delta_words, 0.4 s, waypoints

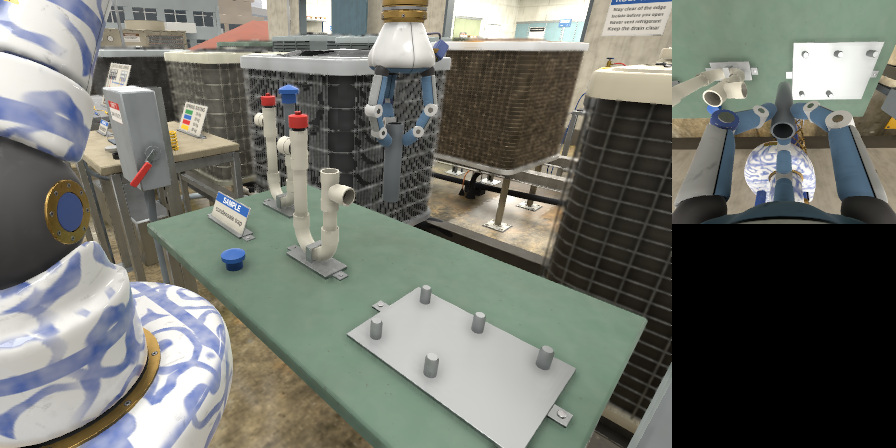R 89 119 565, 0 100 0, 21 0 -98, 20, tips 0 -18 146, 15 9 146, -17 10 146. Base. Camera 413, 0 43 90, 100 -1 0

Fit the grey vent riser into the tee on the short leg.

R left 74 up 38 away 59 tipaway 0 close 14t500514493i482490490m517489490 B500500500
